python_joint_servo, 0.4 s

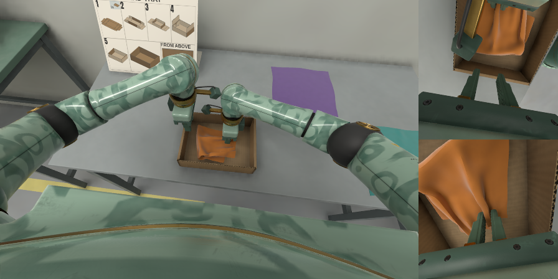R joints 57 9 -82 72 88 -99 2, 429 -24 799, -8 0 -100, 100 2 -8, 12. L joints 51 27 -63 103 96 -124 17, 421 112 899, 1 -1 -100, -100 0 -1, 33. Torso joints 383. Base. Head 7 63. Camera 113 8 1400, 45 5 -89, 12 -99 0
right.servo_j([0.991, 0.162, -1.426, 1.259, 1.538, -1.729, 0.035])
right.gripper.move(0.012)
left.servo_j([0.893, 0.468, -1.107, 1.800, 1.677, -2.168, 0.295])
left.gripper.move(0.033)
torso.move(0.383)
base.move(0.000, 0.000, 0.000)
head.move(0.120, 1.099)

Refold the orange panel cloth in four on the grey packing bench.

right.servo_j([0.994, 0.150, -1.420, 1.225, 1.538, -1.721, 0.009])
right.gripper.move(0.005)
left.servo_j([0.893, 0.467, -1.106, 1.798, 1.677, -2.168, 0.294])
